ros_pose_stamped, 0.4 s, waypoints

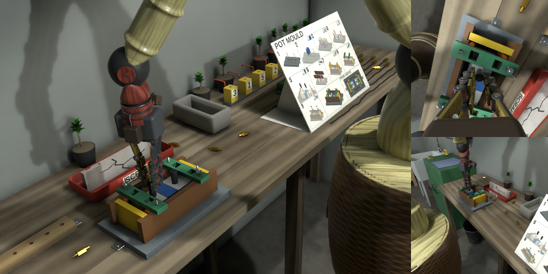R 587 149 115, -1 -5 -100, 100 3 -1, 15. Camera 144 901 693, 32 -81 -49, -94 -33 -7
pose: {position: {x: 0.5872, y: 0.1490, z: 0.1154}, orientation: {x: 0.696, y: 0.717, z: -0.019, w: 0.014}}
gripper: {position: 0.0155}

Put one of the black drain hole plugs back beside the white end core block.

pose: {position: {x: 0.5867, y: 0.1490, z: 0.1113}, orientation: {x: 0.696, y: 0.717, z: -0.019, w: 0.014}}
gripper: {position: 0.0004}
